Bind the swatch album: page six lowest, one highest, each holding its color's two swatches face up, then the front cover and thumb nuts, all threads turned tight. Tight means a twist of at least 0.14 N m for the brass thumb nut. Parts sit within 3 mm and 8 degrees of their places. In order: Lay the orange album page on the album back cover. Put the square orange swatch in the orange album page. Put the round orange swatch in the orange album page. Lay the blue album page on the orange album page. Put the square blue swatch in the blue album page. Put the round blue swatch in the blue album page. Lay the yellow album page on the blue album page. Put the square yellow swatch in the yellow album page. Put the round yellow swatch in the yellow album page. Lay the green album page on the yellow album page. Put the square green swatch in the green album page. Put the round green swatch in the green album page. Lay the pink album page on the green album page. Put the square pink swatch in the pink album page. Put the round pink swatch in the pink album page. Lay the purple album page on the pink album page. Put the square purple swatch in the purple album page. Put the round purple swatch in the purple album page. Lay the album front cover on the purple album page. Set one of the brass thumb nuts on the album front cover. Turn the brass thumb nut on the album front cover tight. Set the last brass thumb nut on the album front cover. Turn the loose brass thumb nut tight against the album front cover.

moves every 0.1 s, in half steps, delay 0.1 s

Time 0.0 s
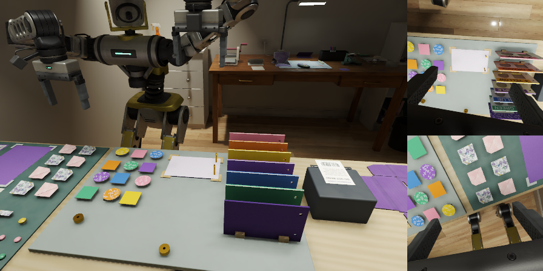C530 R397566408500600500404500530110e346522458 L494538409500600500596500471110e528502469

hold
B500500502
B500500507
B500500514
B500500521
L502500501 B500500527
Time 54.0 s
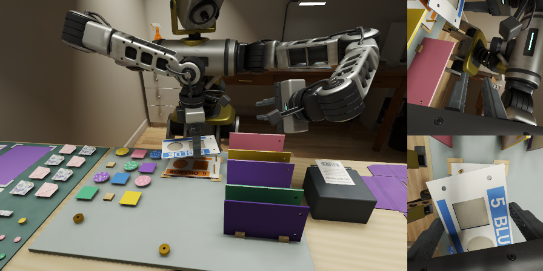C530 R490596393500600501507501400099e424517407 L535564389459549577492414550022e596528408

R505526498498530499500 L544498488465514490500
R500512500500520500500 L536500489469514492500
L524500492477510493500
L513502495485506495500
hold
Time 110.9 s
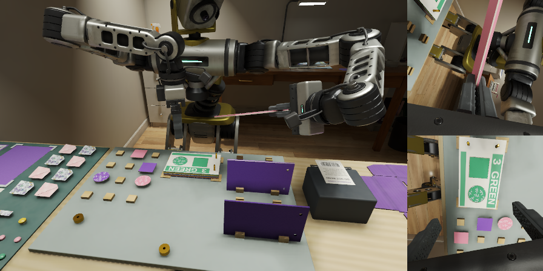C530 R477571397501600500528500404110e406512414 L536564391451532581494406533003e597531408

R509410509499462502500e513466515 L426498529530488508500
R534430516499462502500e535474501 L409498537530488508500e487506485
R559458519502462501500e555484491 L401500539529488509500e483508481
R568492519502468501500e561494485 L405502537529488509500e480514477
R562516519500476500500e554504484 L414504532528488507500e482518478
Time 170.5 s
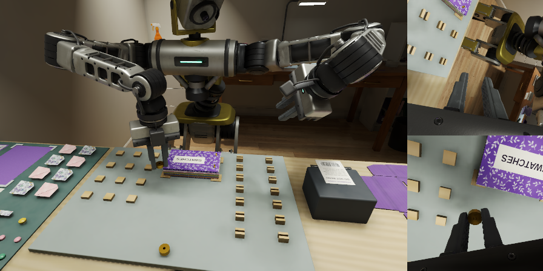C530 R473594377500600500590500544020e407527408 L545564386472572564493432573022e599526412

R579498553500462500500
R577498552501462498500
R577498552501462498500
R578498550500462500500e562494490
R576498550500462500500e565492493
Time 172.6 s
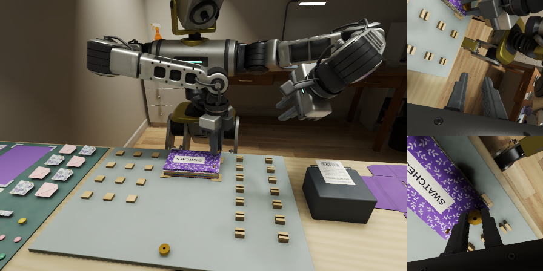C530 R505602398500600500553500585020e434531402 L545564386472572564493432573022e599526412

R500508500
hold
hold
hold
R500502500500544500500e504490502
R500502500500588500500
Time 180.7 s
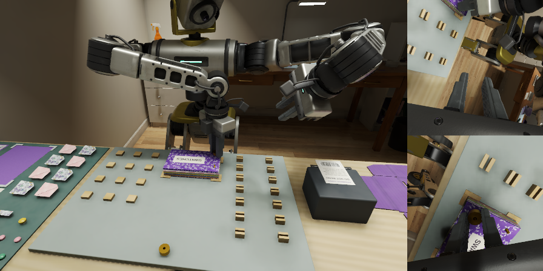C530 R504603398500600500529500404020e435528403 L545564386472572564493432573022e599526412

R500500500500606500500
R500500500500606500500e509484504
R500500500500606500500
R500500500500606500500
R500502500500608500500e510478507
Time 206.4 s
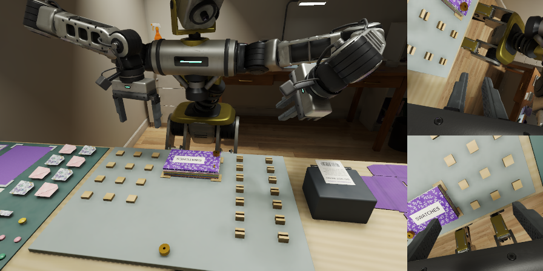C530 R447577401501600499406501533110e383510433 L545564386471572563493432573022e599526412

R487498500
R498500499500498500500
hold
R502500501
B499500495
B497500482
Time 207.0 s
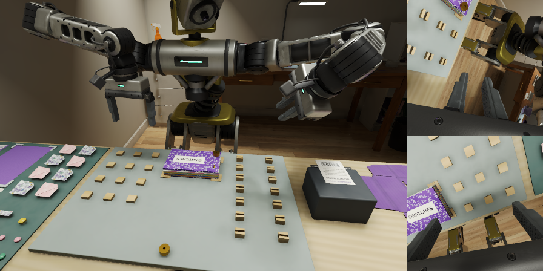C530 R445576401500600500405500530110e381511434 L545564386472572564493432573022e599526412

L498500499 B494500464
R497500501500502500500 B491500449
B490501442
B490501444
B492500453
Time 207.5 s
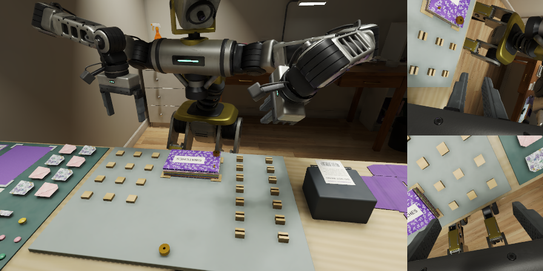C530 R432576415500600500412500548110e376511459 L527564382484572568507432573022e586526397

B494500468
B498500487
R503500499 L503500499
hold
hold
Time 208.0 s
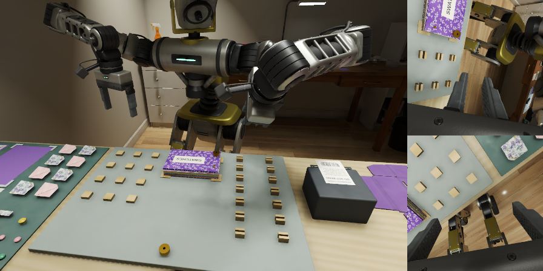C530 R429576420500600500415500553110e375511467 L522564381488572569511432573022e581526393

hold
hold
L486510482494492495512
L469522463486484491500
L452534444482478487500
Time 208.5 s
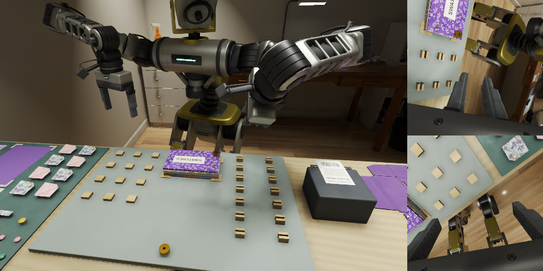C530 R429576420500600500415500553110e375511467 L520565379487574566506435575034e579525392

L439540429478474485500
L433544422476474484500e437486470
L434546420474474485500e431486469
L435546418474472485500
L435546418476472484500
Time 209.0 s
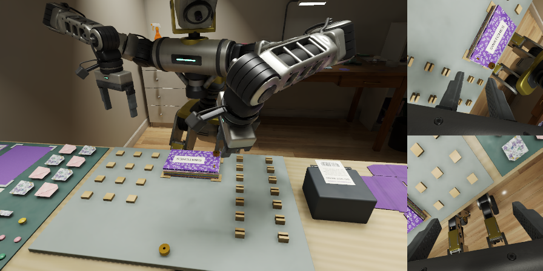C530 R429576420500600500415500553110e375510467 L503576359485588545479453586034e561523384

L435546418476472484500
L435546418475474483500
L435544418474474485500
L434546420476472486500
L438552422476472486500
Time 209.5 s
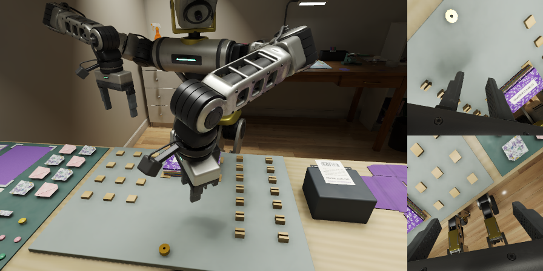C530 R429576420500600500415500553110e375510467 L485589337490597521452477585034e535528378

L446558428476474484500
L466562451478476485500
L483564474481480489500
L496546489
L499526497496498498500
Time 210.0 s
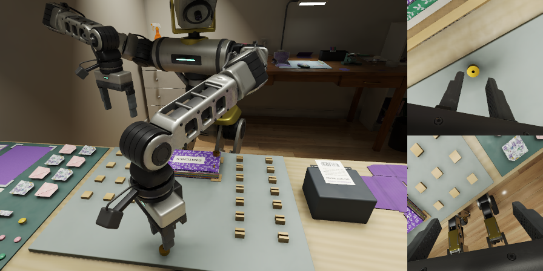C530 R429576420500600500415500553110e375510467 L475605323500600501433499574034e518538379

L501510498
L500504500
hold
hold
hold
L503506499500504500500
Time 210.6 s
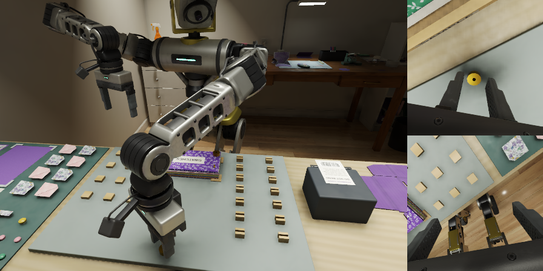C530 R429576420500600500415500553110e375510467 L475607323500600500433500574034e518539379

L504512500500510500500
L504514502500516500500
L500514500500520500500
L500510500499518502500
L500506500499514502500
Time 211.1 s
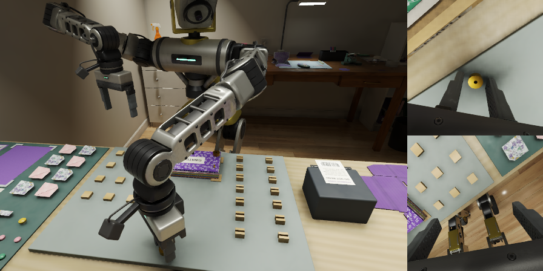C530 R429576420500600500415500553110e375510467 L475610323500600500444500583034e519540379

hold
hold
hold
L500500500500500500475
hold
hold
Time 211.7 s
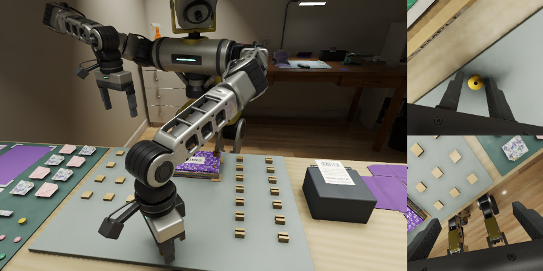C530 R429576420500600500415500553110e375510467 L476611323500600500447500585021e519540379

hold
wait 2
L500490500
L500476500500498500500
L499462502500484500500
L502452505500470500500
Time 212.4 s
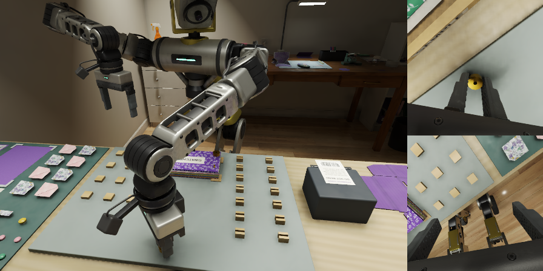C530 R429576420500600500415500553110e375510467 L475606323500600500443500582021e520538379

L511442523501464498500
L521442548501462498500
L532462568500462500500
L536484582502462501500e592460506
L536496586502462501500e586474510
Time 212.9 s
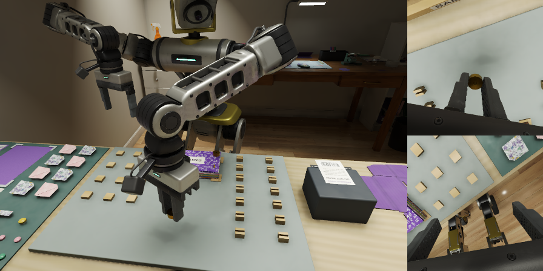C530 R429576420500600500415500553110e375510467 L483594340500600500416500554021e538523380

L535496585502460501500
L536496586503460499500e567480517
L536496586501462498500e567490517
L537498584501462498500
L537498584502462501500
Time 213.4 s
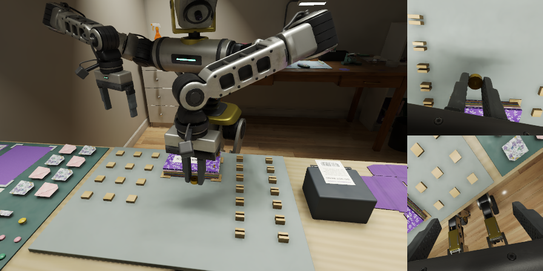C530 R429576420500600500415500553110e375510467 L493593363500600499402500519021e557518384

L536498586502460501500e559504521
L536496583501460498500e555508520
L533498571501462498500e540500519
L523500558503466499500
L514502536503480499500
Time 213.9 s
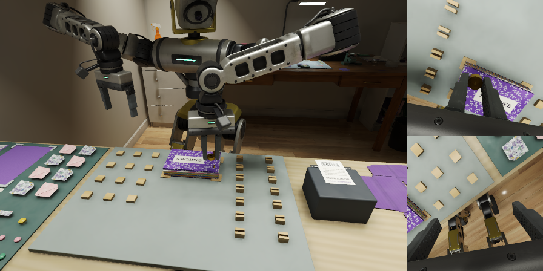C530 R429576420500600500415500553110e375511467 L502593382500600500401500486021e570518390

L507502517500492500500
L504502506500498500500
hold
L500500500
hold
hold
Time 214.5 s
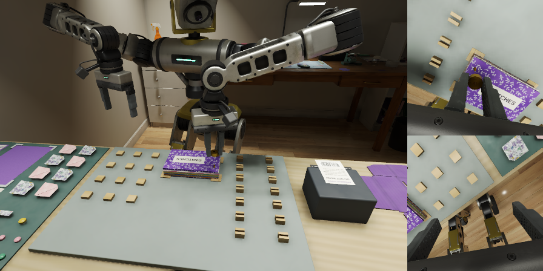C530 R429576420500600500415500553110e375511467 L502593384500600500401500484021e571518390

L500510500
L501520498e499516493
L501526498e503528490
L503526499e502524492
L502524501
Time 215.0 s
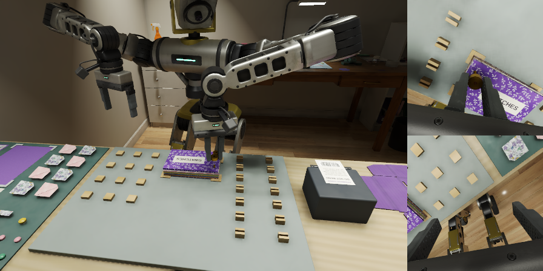C530 R429576420500600500415500553110e375511467 L503598383500600500401500484021e571522388

L500520500
L500518500
L500514500
L500508500
L500506500
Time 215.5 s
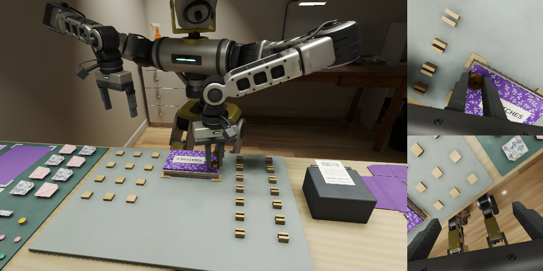C530 R429576420500600500415500553110e375510467 L503603384500600500401500484021e571524387

hold
hold
hold
L500502500500544500500
L501502498500586500500
L501502498500602500500e500502500
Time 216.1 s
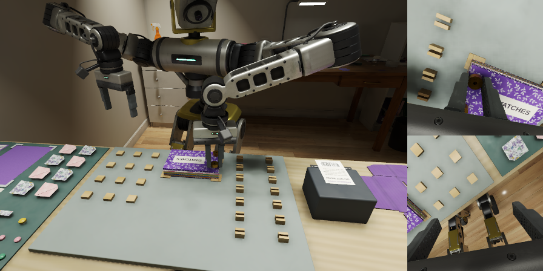C530 R429576420500600500415500553110e375510467 L503603383500600500401500516021e571525387

L501502498500604500500
L501502498500604500500
L501502498500602500500
L501502498500602500500e500502500
L501502498500604500500
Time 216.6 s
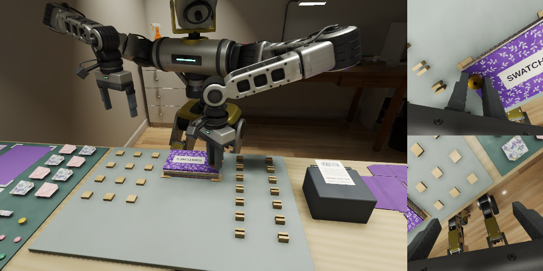C530 R429576420500600500415500553110e375511467 L503603383500600500457500590021e571526387

L500502500500604500500
L500502500500602500500
L500502500500602500500e498500499
L500502500500604500500
L500502500500604500500
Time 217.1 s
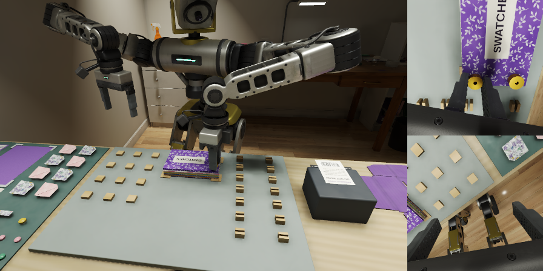C530 R429576420500600500415500553110e375510467 L503603383500600500551500586021e572527387

L498502499500602500500
L500502500500602500500e500500500
L500502500500602500500
L500502500500602500500
L500502500500602500500
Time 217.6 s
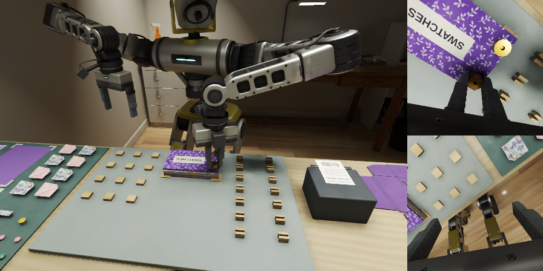C530 R429576420500600500415500553110e375510467 L503603383500600500600500496021e572528387

L500502500500602500500e500502500
L500502500500602500500
L500502500500604500500
L500502500501604498500e501500498
L500502500501602498500
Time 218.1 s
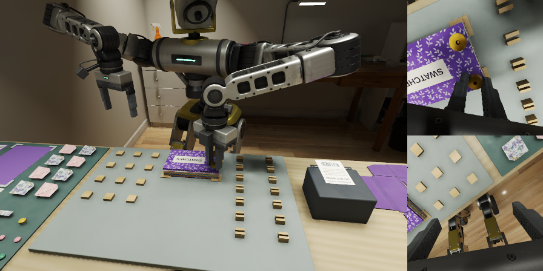C530 R429576420500600500415500553110e375510467 L502603383500600500553500415021e572529387

L500502500500594500500
L500502500500558500500
L500502500500520500500
L500502500500504500500
hold
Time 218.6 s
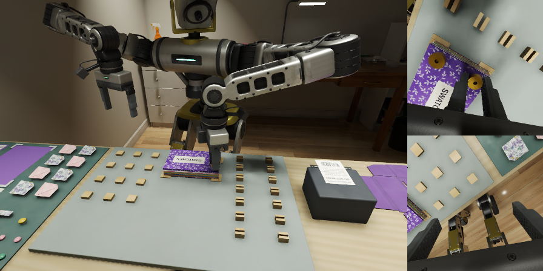C530 R429576420500600500415500553110e375510467 L502603383500600500519500402021e572530387

L500502500500498500510
L500502500500496500507
L500500500500488500500
L500500500500452500500e497492501
L500500500500412500500
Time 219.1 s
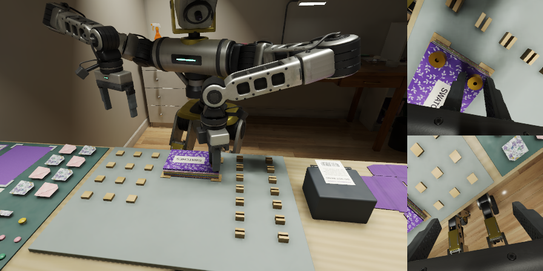C530 R429576420500600500415500553110e375511467 L503603383500600500535500406028e572529387

L500498500500394500500
L500498500500392500500e502496501
L500500500500392500500
L500500500500392500500
L500500500500392500500e497494501
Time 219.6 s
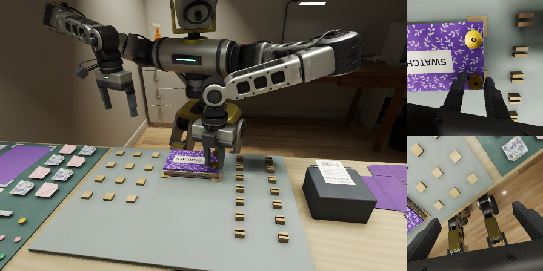C530 R429576420500600500415500553110e375511467 L503603383500600500598500481028e572529387

L500500500500390500500
L500500500500390500500
L500500500500392500500e502494501
L500500500500392500500
L500500500500392500500
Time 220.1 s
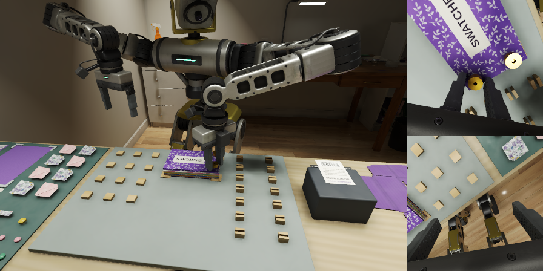C530 R429576420500600500415500553110e375511467 L502603383500600500567500575028e572527387

L500500500500392500500e497494501
L500500500500390500500
L500500500500390500500
L500500500500392500500e497492501
L500500500500392500500
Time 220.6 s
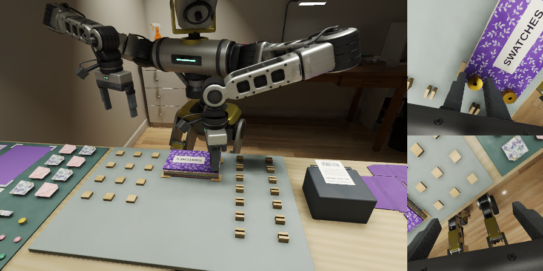C530 R429576420500600500415500553110e375511467 L503603383500600500470500595028e571526387

L500498500500392500500
L500500500500392500500
L500500500500392500500e496492500
L500500500500392500500
L500500500500390500500
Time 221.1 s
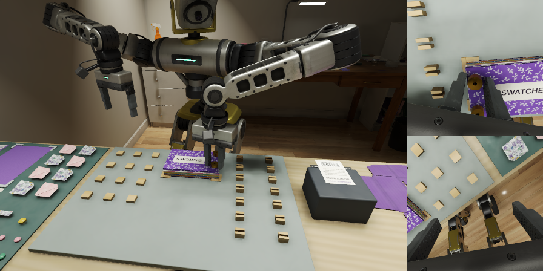C530 R429576420500600500415500553110e375510467 L503603383500600500401500513028e571525387

L500500500500390500500e497492501
L500500500500392500500
L500500500500392500500
L500500500500392500500e497492501
L500500500500392500500
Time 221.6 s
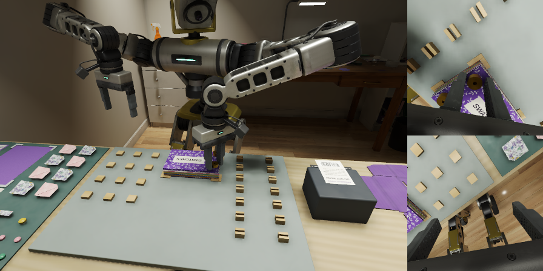C530 R429576420500600500415500553110e375511467 L503603383500600499438499421028e570523388

L500500500500398500481
L500500500502438501500
L500500500500490500500
L500500500500546500500e497494501
L500500500500588500500
